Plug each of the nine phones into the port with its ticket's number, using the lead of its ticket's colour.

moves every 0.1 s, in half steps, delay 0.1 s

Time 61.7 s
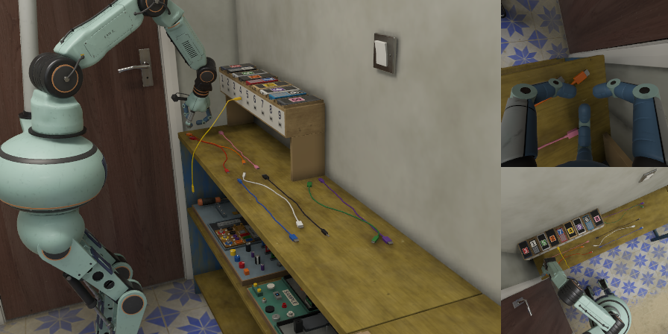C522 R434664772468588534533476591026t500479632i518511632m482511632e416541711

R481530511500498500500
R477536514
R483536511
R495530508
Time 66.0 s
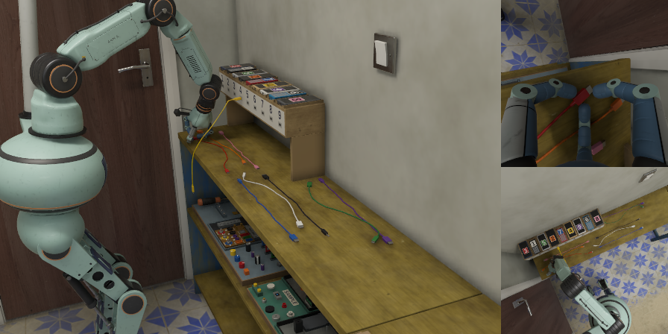C522 R435674763463585538533474591025t500480632i518510632m482510633e423548708

Rt500505500i496498500m504497500
Rt500504500i496498500m504497500
Rt500499500i496498500m500499500
Ri496497500
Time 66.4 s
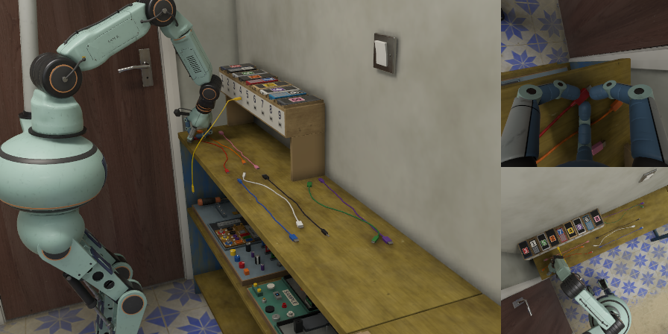C522 R435675763463585538533474591016t500484633i513508633m486509633e423548708

R500502500i496497500m500500499
Ri496497500
Ri496498500
Ri495498500
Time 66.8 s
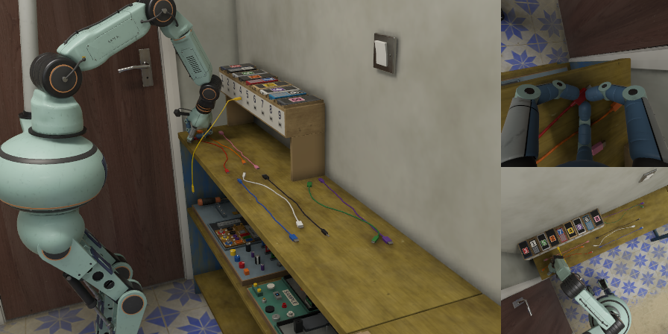C522 R435675763463585538533474591013t500484632i508504633m486509632e423548708

Ri495498500
Rt500501500i498499498m502498499
Rt500502499
Rt500503499i498499498m504497498
Ri499500499
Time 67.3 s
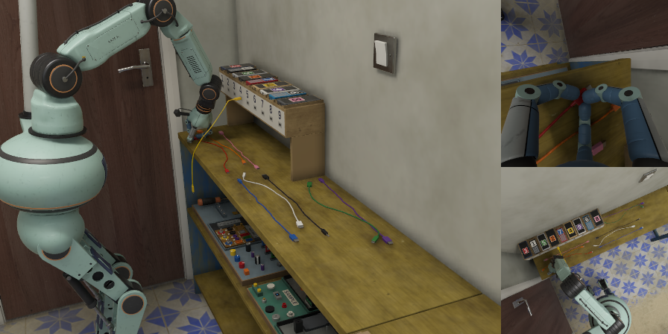C522 R435675763463585538533474591009t500484632i504503631m486509632e423548708

Rm503498499
R500502500
Rm502497498
hold
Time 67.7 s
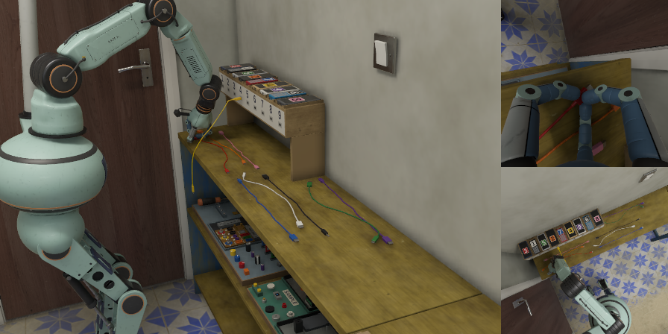C522 R435675763463585538533474591008t500485632i504503630m487509633e423548708

hold
Ri500499500m502496498
Rm503495498
Rt500503499i499499499m503495497
Rm504495497
hold
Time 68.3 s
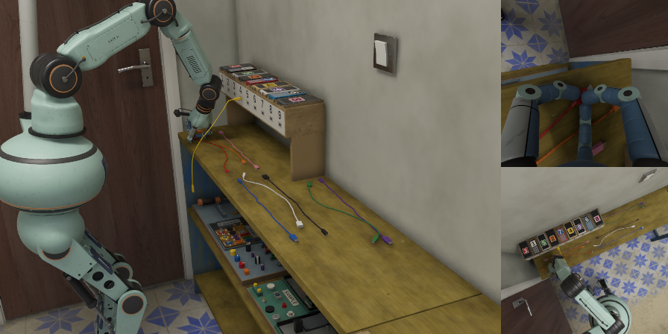C522 R435675763463585538533474591008t500485632i503502630m487509633e423548708

hold
R500498502
R500492500
R502482500500504500500m503495497
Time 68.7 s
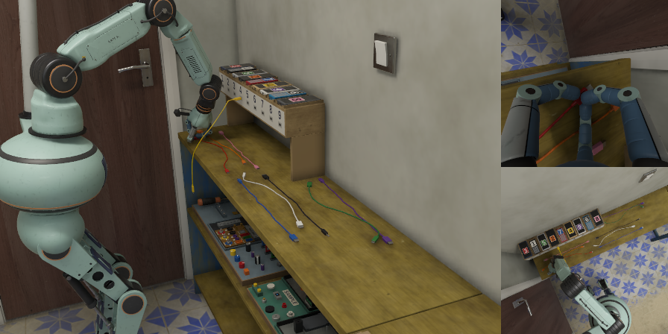C522 R435674763463585538533474591007t500484633i503502630m487509632e423547708

R504476500500508500500t500502498i501501501m501496498
R508478497500516500500
R510484497500524500500
R512492497502532500500t500502499
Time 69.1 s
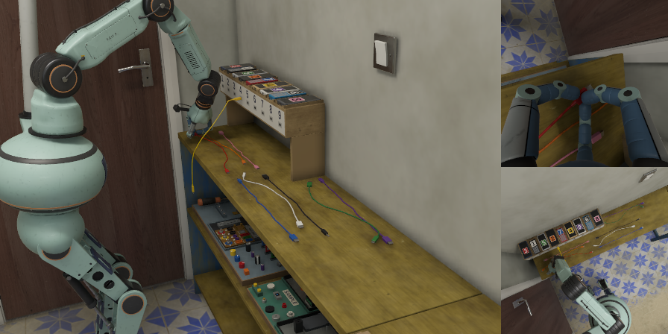C522 R437670763468585542543474586008t500484632i504502630m487509632e422543706

R514498497502536500500
R514500497500536500500
R516500497500536500500
R516500497500536500500
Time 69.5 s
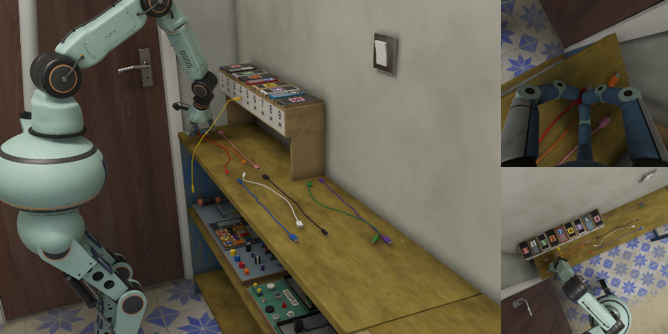C522 R441669763480585549565473572009t500484633i504502630m486509632e421539704

R514500497500536500500
R514500497500536500500
R514498497500536500500
R514498499500536500500
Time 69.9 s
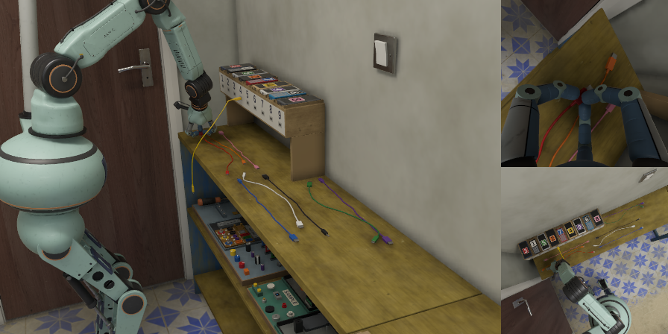C522 R444669762494585553582474551009t500484633i504502630m486509632e420537704

R514500499500534500500
R514500497500534498500
R512500497500532498500
R512500499500530500500
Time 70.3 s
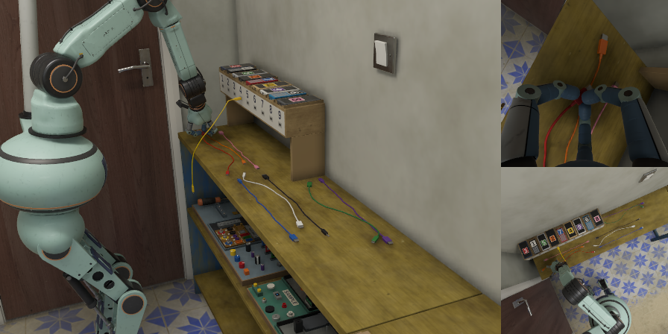C522 R447669761508585552592473530009t500484633i504502630m486509632e418536705

R512500499502530500500
R512500499500530500500
R512500497500528500500
R512498497500528500500
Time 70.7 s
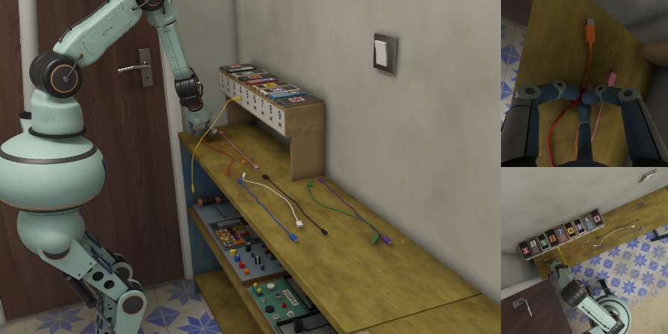C522 R450670761519585549596474509009t500484633i504502630m486509632e416535706

R512498499500528500500
R510500501500526500500
R510500499500526500500
R512500499500526500500
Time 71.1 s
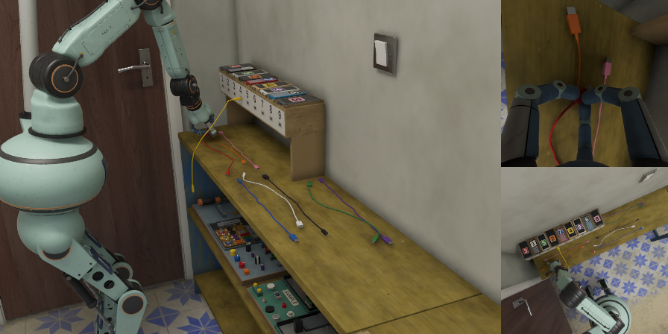C522 R453670761528585545596474490009t500484633i504502630m486509632e414535708

R512500499500526500500
R510500499500526500500
R510500499500526498500
R510500499500524498500
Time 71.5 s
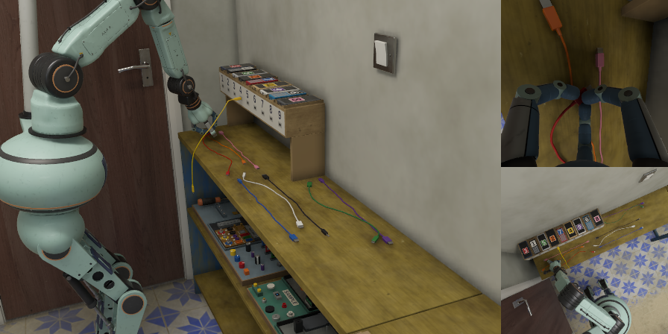C522 R455670760536585538592473472009t500484633i504502630m486509632e412535710

R510500499500524500500
R512500497500526500500
R510500499500526500500
R508498505500524500500
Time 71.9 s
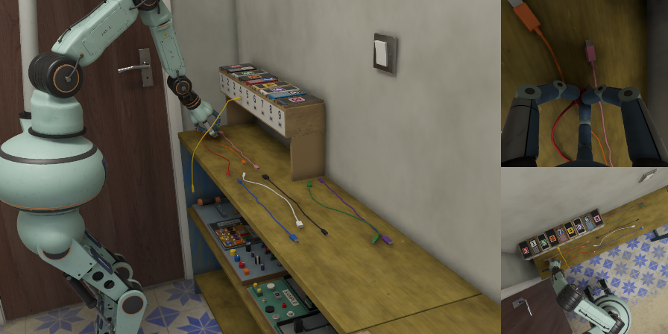C522 R458670760543585531585473455009t500484633i504502630m486509632e411536713

R503498512500518500500
R495500522500512500500
R488500533500508500500
R484502537
